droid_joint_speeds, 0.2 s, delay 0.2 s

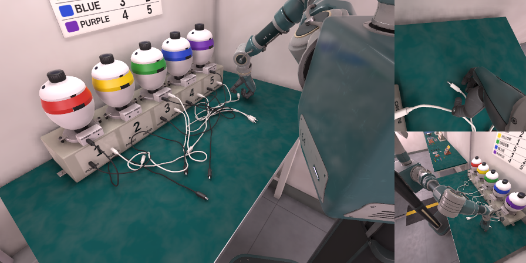R joints 49 109 -99 89 -90 47 -23, 181 -675 14, 47 -9 -88, -87 -19 -45, 21, tips 16 23 106, 16 73 107, 6 44 74, -10 40 66, -21 39 59. Torso joints 703. Base. Camera 234 264 538, 13 -77 -62, -99 -14 -3

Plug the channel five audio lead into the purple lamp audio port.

[0.00, 0.00, 0.00, 0.00, 0.00, 0.00, 0.00, 0.85, 0.000, 0.009, 0.000, 0.002, -0.012, 0.002, 0.000, 0.000, 0.000, 0.000, 0.000, 0.000, 0.000, 0.000, 0.000, 0.001, 0.000, 0.000, 0.00]
